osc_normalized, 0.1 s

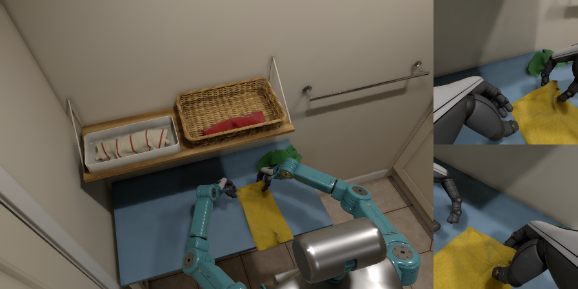R 632 -26 37, -24 33 -91, 97 8 -22, 24, tips 15 28 124, 21 66 125, 4 66 125. L 628 110 50, -23 -57 -79, -97 14 19, 17, tips 15 -31 124, 21 -63 125, 4 -63 125. Base. Camera -85 346 1386, 60 -14 -79, -27 -96 -3

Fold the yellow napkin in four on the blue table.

[0.010, -0.007, 0.003, 0.000, 0.000, 0.000, 0.49, 0.000, -0.007, 0.000, 0.000, 0.000, 0.000, 0.000, 0.000, 0.000, -0.012, 0.001, 0.016, 0.013, -0.015, -0.021, 0.62, -0.001, 0.007, 0.002, 0.000, 0.000, 0.000, 0.000, -0.007, 0.002, 0.000, 0.000, 0.000]
